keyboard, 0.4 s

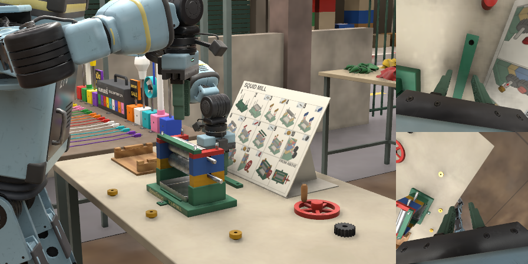R -37 229 1165, -1 100 0, -25 0 -97, 30. L 47 529 1715, 1 100 0, 88 -1 48, 45. Base. Camera 544, 0 23 97, 100 2 0

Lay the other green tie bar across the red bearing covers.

L> x37
